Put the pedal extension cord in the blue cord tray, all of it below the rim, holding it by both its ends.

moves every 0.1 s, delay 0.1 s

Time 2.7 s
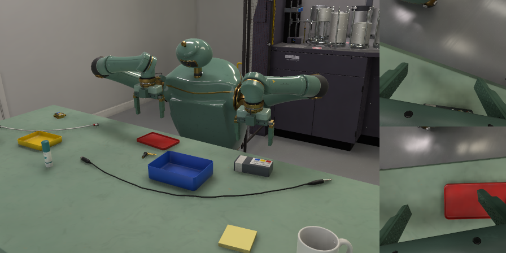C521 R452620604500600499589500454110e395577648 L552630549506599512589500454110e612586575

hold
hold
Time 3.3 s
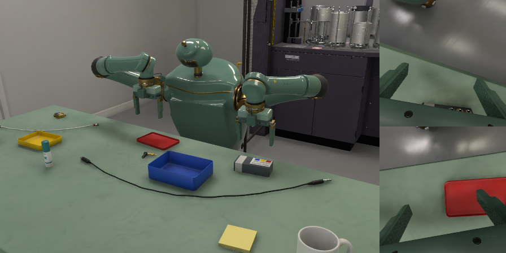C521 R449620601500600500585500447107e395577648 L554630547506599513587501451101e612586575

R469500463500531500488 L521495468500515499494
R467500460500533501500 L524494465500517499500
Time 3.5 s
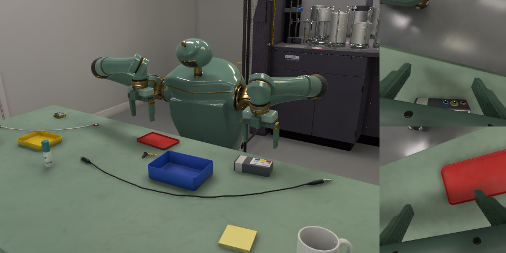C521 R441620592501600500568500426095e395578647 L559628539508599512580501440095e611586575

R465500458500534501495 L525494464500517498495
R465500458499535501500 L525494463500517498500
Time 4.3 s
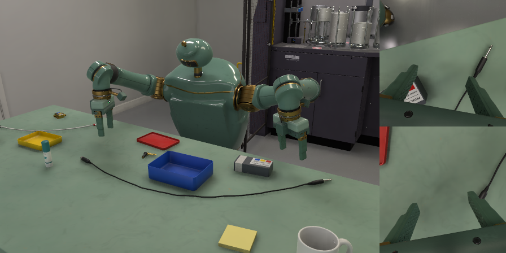C521 R413621559499600494479494402080e404581633 L578624509516598509544501410080e602587567

R470499463483529502500 L521494469499515498500
R474499467488525500500 L518495473499513498500
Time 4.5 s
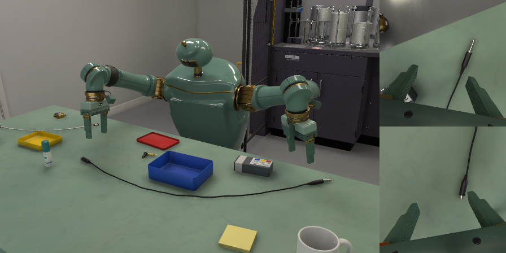C521 R406621551494598484458483411080e405583631 L582623502517598507534501406080e597588564

R479499472494520498500 L515496477499511499500
R482499477496517498500 L513497480500509499500
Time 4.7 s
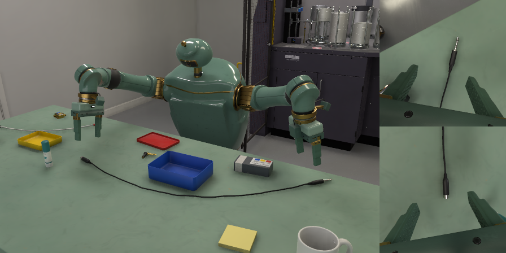C521 R399621543492597478440478423080e411586625 L586622495519598505523501403080e590589560

R485499481493515499500 L511497483500508498500
R488499486492512501500 L507497488499506498500
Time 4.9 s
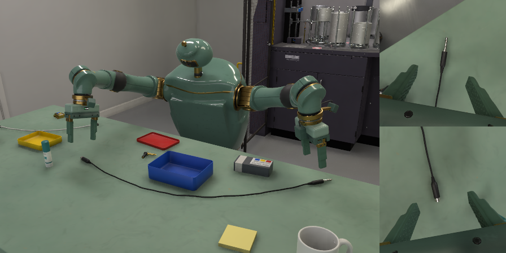C521 R397621540491597477433477429080e415587622 L588622492519598505519501402080e586590558

R493498492494506501500 L503497495499503499500
hold
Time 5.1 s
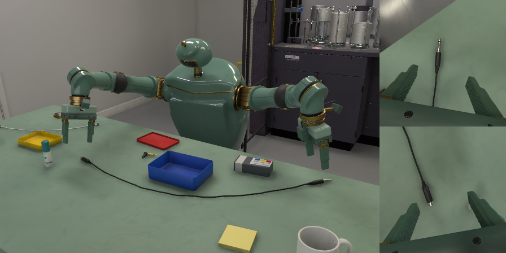C521 R394621537489595472428473436080e417588621 L589621490520598504515501401080e581590557

hold
hold
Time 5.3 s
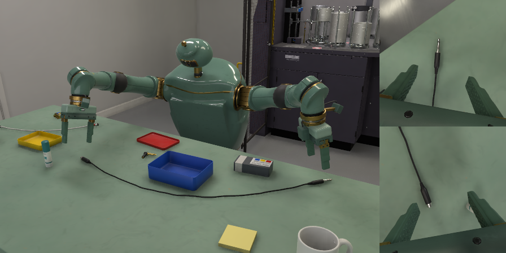C521 R394621537488595471428472436080e416588621 L590621490520598504515501401080e580589557

hold
hold
R501499502
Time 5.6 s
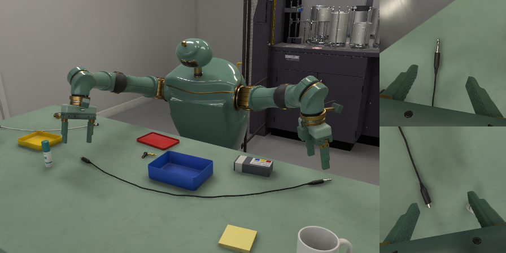C521 R394621537488595471428472436080e416588621 L590621490521598504515500401080e580589557

hold
R500498501 L500498501
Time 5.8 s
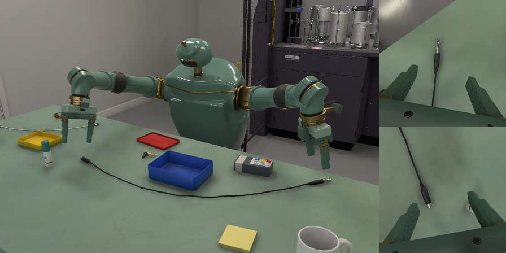C521 R394621537488595471428472436080e415588622 L590621490521598504515500401080e580589557

hold
hold
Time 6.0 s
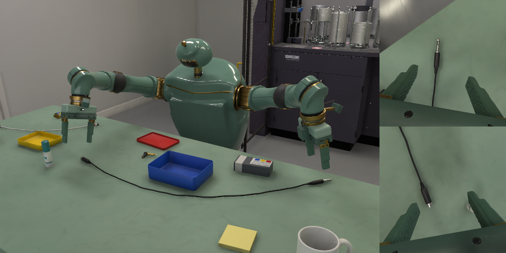C521 R394621537488595471428472436080e416588621 L590621490521598503515500401080e580589557

R503505504501499496492 L503506503499498503492
R505512507501497491479 L505513506498496506479
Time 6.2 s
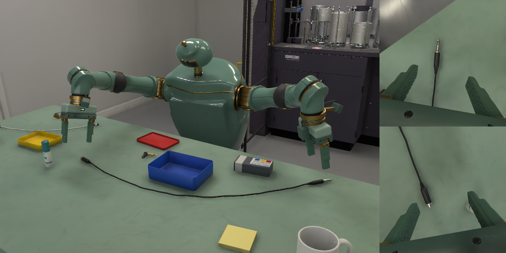C521 R394621537488595471428472436080e416588621 L590621490521598503515500401080e580589557

R507518508501496486500 L507519508498495508500
R507522509501495483487 L507522509498494510487
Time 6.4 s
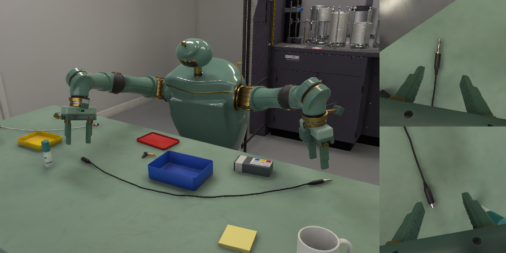C521 R396624539497596472428479434059e411590623 L591625491515599502519500402059e590593559

R507523507500495483500 L506526507498494511500
R506523505500495484492 L504528506498494510492
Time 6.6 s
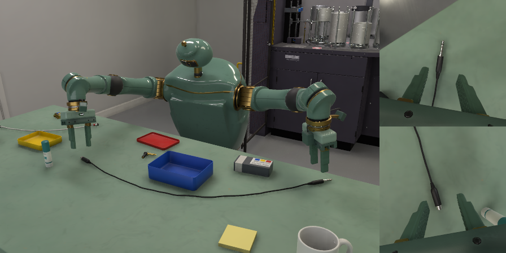C521 R397628540508596472428486432046e410592624 L592628492510600502522500402046e594594560

R504524503500497490500 L501527503498496507500
R501524502500499496490 L501526502499499503490
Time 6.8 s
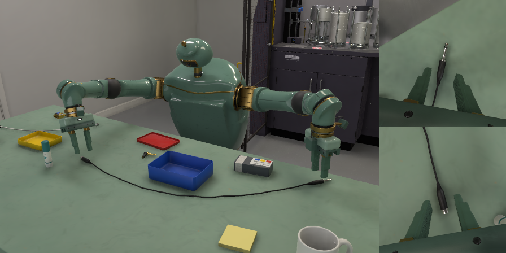C521 R398635541522594473430496429038e407598624 L593636494501600500527500404038e602600563

R500515501 L501517501e506504503
R500506501 L501507501
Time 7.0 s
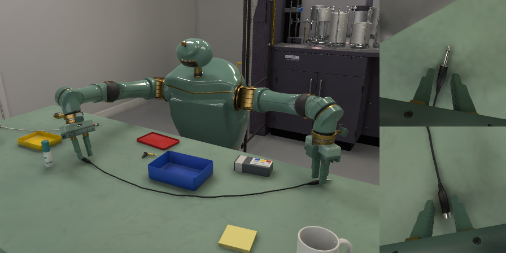C521 R398639541524593473430497429028e406600625 L593640494500600500527500404028e603601563

hold
hold
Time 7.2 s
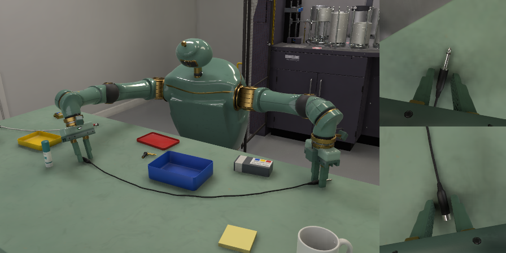C521 R398640541524593473430497429028e405600625 L593642494500600500527500404028e603601564

hold
R500499500500500500472 L500500501500500500472
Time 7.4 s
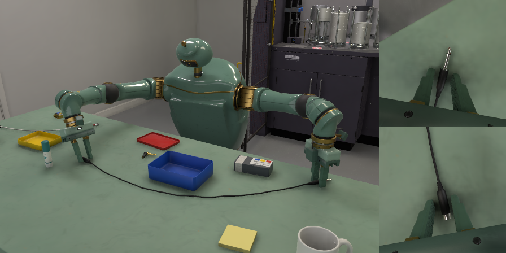C521 R398641541524593473430497429028e405601625 L593642494500600500527500404028e603601564

hold
hold
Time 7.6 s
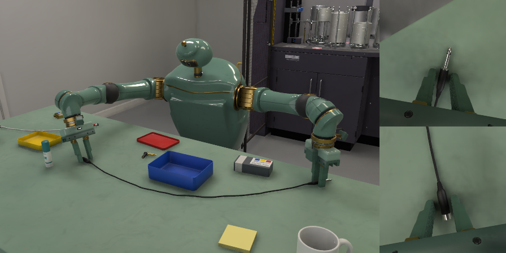C521 R398640541524593473430497429028e406600625 L593642494500600500527500404012e603601564

hold
R501499501
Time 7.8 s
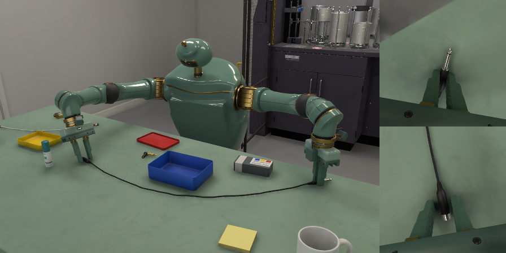C521 R398641541524593473430497429014e406600625 L593642494500600500527500404012e603601564

hold
hold
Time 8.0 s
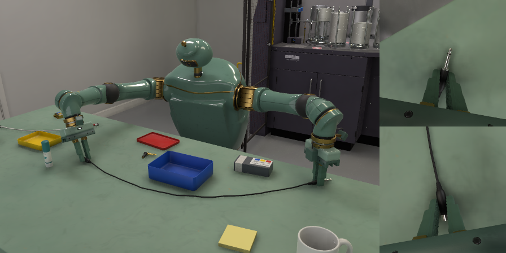C521 R398641541524593473430497429014e405601625 L593642494500600500527500404012e603601564

hold
R500487499498500501500 L499488498497502500500
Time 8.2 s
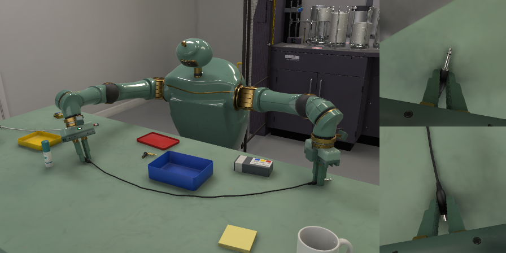C521 R398641541524593473430497429014e405601625 L593642494500600500527500404012e603601564

R500474498495499502500 L497475494493504500500
R501462498491499503500 L493462489488506500500
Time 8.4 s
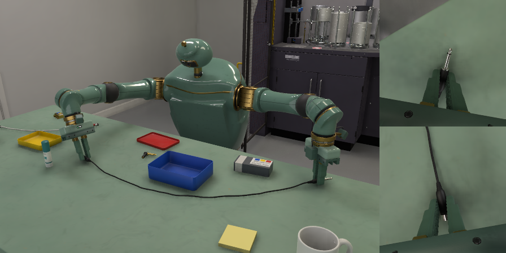C521 R398635540522593470431494428014e405598626 L592637492499600495525495403012e604600564

R502456497490499503500 L489456483484507500500
R503453496489499503500 L484453478481507500500
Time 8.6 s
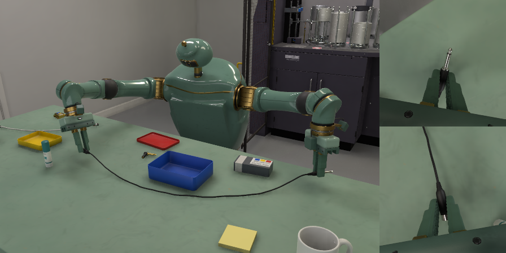C521 R399626540520591463431486429014e403594629 L590628489499599484520484403012e603597565

R504453496489499503500 L481452475479507500500
R505454496489498502500 L478452472479507500500
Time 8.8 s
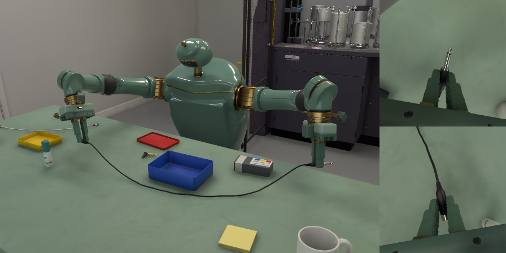C521 R400616538518588456432479430014e402590631 L586618483497595469515470406012e602595564

R505454495490498502500 L477453471480507500500
R507454495490499503500 L475454471481507500500
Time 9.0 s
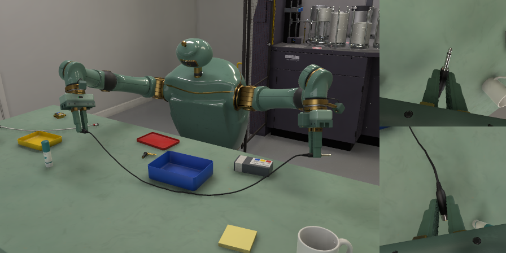C521 R400609538518585451433474430014e402589631 L582610479496591460511460409012e600594564

R509454495489499503500 L473453472482506501500
R511454495489499503500 L471452475484507501500e473479495
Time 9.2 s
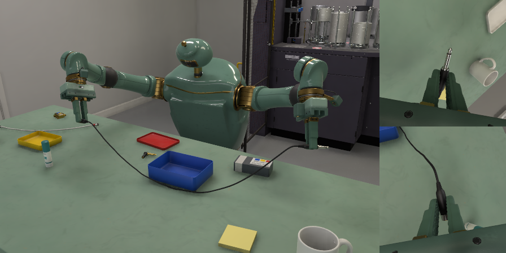C521 R402599536516582445435467432014e404585632 L577601472493585448507449414012e596591562

R513454495489499502500 L470452478485507501500
R516452495489499503500 L470450484485507502500
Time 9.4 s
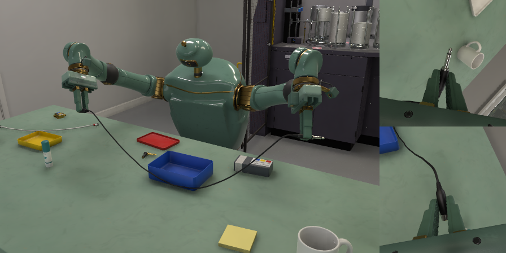C521 R405587535515577437436459435014e406579632 L568588466488578438502438422012e586583561

R518451495488498503500 L470450490486508502500
R523450495488498503500 L470450499487508501500
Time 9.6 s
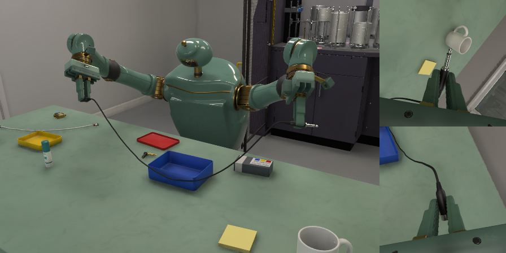C521 R408579534514573433438454437014e408577633 L563580464484572433500432427012e583581560

R526451496488499503500 L469450508488508501500
R530454496488499503500 L471452519489508502500
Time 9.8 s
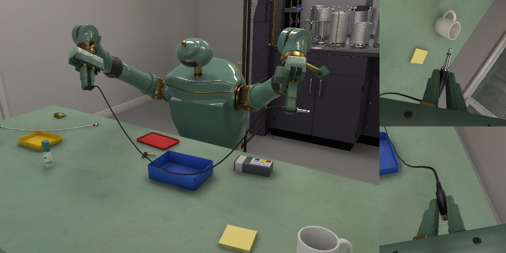C521 R413569533513567427440447440014e411573632 L557570464479566428496425433012e579577561

R532457496488499503500 L472457527491508502500
R535461496489499502500 L473461533494509502500e510491509
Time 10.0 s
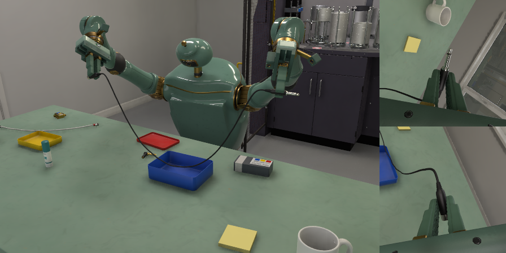C521 R421557531512559420442439446014e416568633 L549557471473558423493419441012e580574563

R537465497490499502500 L472465537496509501500e506487509
R538469498491499502500 L470469539499509500500e499487509
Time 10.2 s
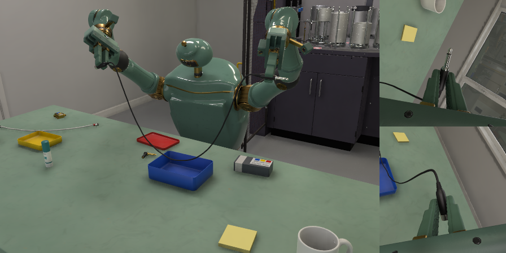C521 R429549530512554417443435450014e419566632 L543550478467556423489417445012e582572565

R540471497491499502500 L467472539501509500500e491484508
R543475496492499502500 L462476536503509499500e480484506
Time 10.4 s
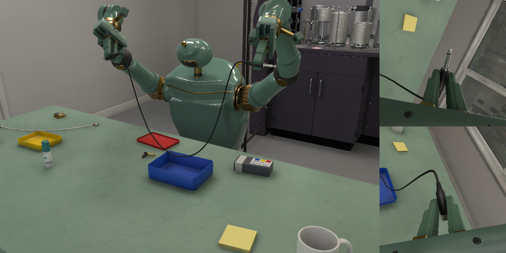C521 R437543529511549413444431454014e424564632 L536544487462556426486418445012e580569567

R545478496493499502500 L458480532504508498500
R543482496494499502500 L455483525504507498500
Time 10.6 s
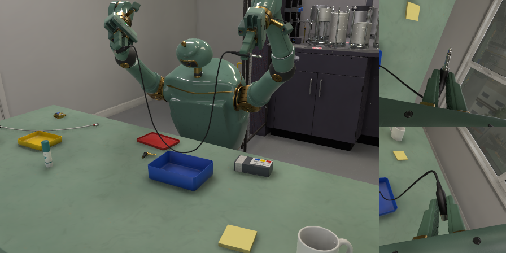C521 R447539528511545411446428457014e429562631 L527539494459558430481419444012e574565568

R539486496494499502500 L457487519503506498500
R531491496496499501500 L465491512501504499500
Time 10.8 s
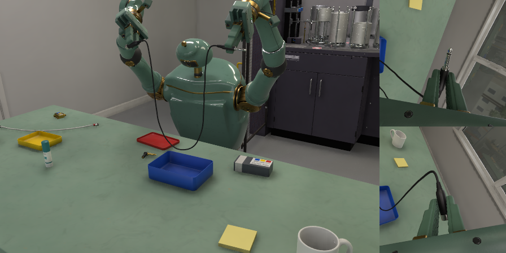C521 R454536527511542410447426459014e432561630 L520537497457560433478421443012e570563569

R522494497497499500500 L475494507500502500500
R512496499 L487497504
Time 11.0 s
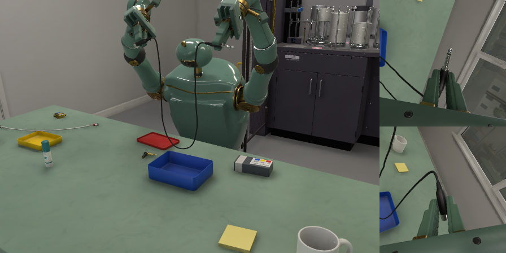C521 R461535526512539409448424461014e438560629 L512535499456561434476421443012e561559571

R504498501
hold
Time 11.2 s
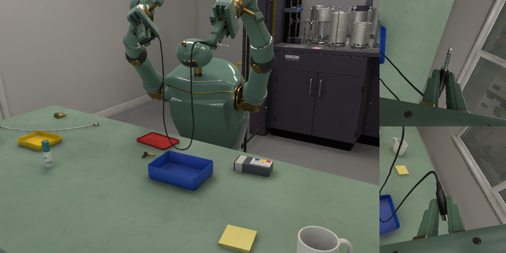C521 R462534526512539409448424461014e438560629 L511535500456561434476421443012e561559572

L501499500
hold
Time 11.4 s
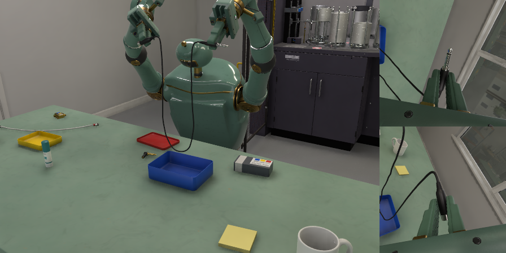C521 R462534526512539409448424461014e438560629 L511535499455561434476421443012e561559571

hold
hold
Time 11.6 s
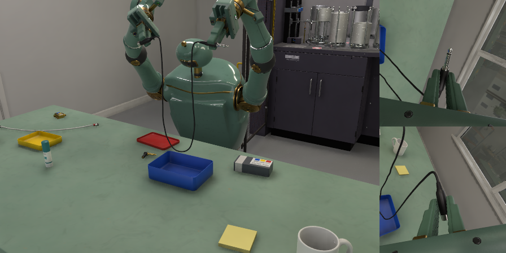C521 R462534526512539409448424461014e438560629 L511535499455561434476421443012e560559572

hold
hold
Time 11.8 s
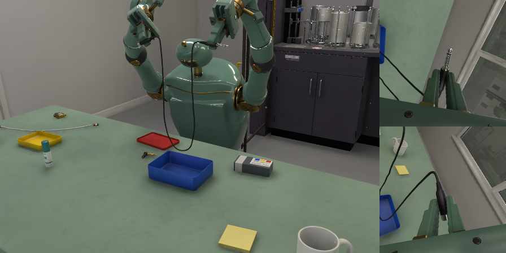C521 R462534526512539409448424461014e438560629 L511535499455561434476421443012e561559572

hold
hold
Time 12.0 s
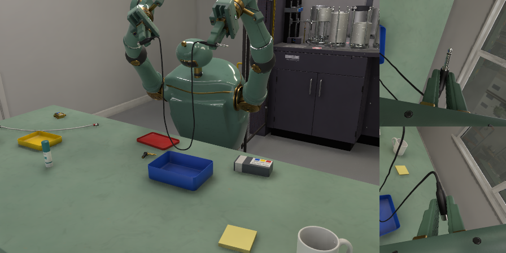C521 R462534526512539409448424461014e438560629 L511535499455561434476421443012e561559572

hold
hold
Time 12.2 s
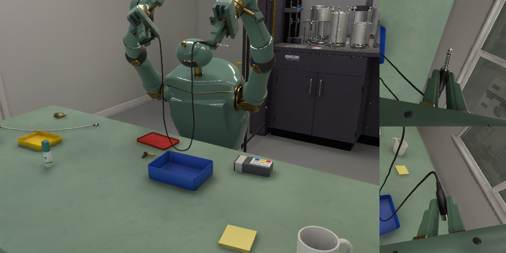C521 R462534526512539409448424461014e438560629 L511535499455561434476421443012e561559572

hold
hold
R509508497501500500500 L492508505504502500500
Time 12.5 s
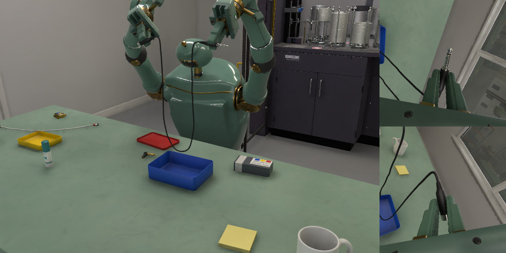C521 R462534526512539409448424461014e438560629 L511535499455561434476421443012e561559572

R518519492503500499500 L483518509509504500500
R525530486504500498500 L477530510512505500500
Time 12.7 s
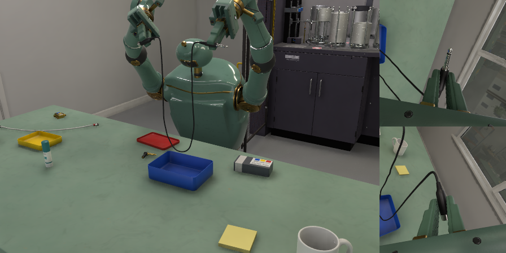C521 R464537525512540409448425460014e440561627 L509537501454563438475423441012e559560571

R525537483504500496500 L474537509514506500500
R519542478503500495500e503523481 L473542501512506499500
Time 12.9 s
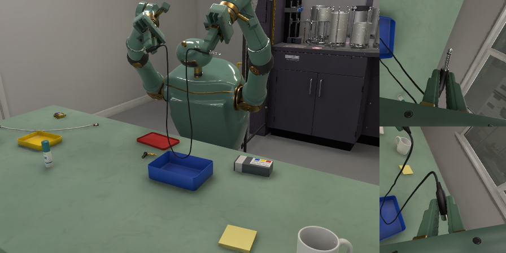C521 R468542522513542410447427458014e441562626 L505543502453567443473428436012e559561570

R509544474502499495500 L474544492508505498500
R501547474502499494500 L479547487506504496500
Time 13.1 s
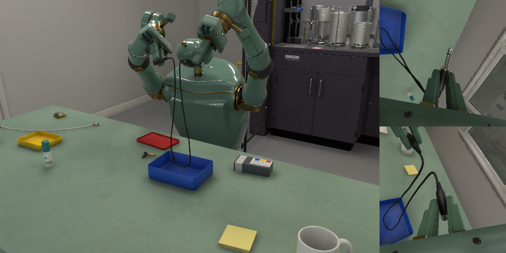C521 R472551518514544411444430456014e441567622 L499551503451573452470434431012e557565567

R499549480504500494500 L485549489506504495500
R499552488509501495500 L491552494508506492500e496519490
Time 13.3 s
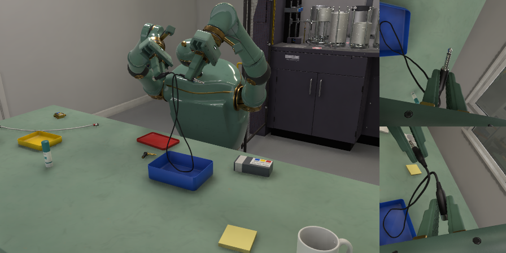C521 R472564510517545412440434454014e439576617 L493565499452577458465439429012e554572562

R501554496514502495500 L496554499510508490500
R504555506519504494500 L500554507512511488500
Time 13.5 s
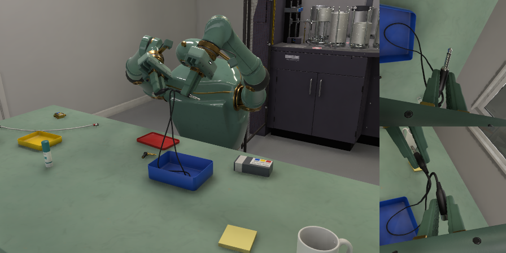C521 R472576508518551416437440450014e439580615 L492576498456583465457446427012e553576560

R507554513522506493500 L501554512512513486500
R508553515522508493500 L501553511510516487500
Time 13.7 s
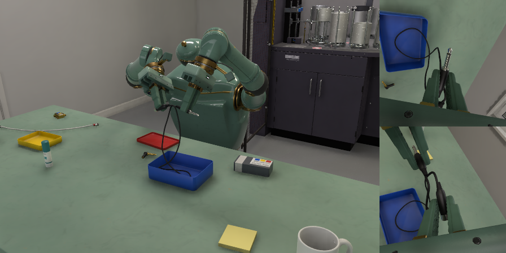C521 R473588509518562424433451444014e440583614 L492588500461589476447457427012e552580558

R507554514521510493500 L499554508508517488500
R505555508517511494500 L496555503506516491500
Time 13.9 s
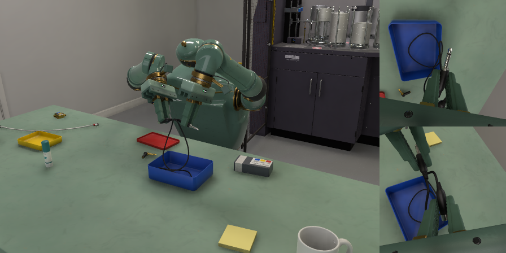C521 R475600512518572433427464442014e441586612 L492600502467594487434468432012e550585556

R503554503512510497500 L494553500504513493500
R501550500508507499500 L495549498502509495500
